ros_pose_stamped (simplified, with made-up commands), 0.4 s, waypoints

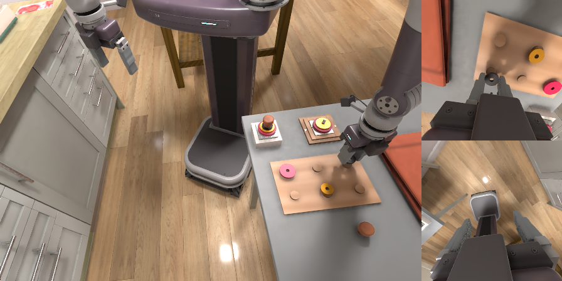R 320 -141 232, 0 0 -100, 0 -100 0, 94. L 265 521 46, 0 1 -100, 56 -83 0, 30. Base. Camera 679 350 605, -48 -30 -82, -41 91 -10
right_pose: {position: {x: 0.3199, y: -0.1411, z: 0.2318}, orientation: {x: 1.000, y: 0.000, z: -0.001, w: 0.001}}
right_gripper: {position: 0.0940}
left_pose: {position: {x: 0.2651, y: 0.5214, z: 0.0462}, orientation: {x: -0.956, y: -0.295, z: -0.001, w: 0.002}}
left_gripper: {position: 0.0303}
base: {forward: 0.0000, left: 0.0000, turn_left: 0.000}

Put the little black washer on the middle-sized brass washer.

right_pose: {position: {x: 0.3195, y: -0.1417, z: 0.2319}, orientation: {x: 1.000, y: 0.000, z: -0.001, w: 0.000}}
left_pose: {position: {x: 0.2115, y: 0.4769, z: 0.0762}, orientation: {x: -0.956, y: -0.295, z: 0.000, w: 0.001}}
left_gripper: {position: 0.0205}
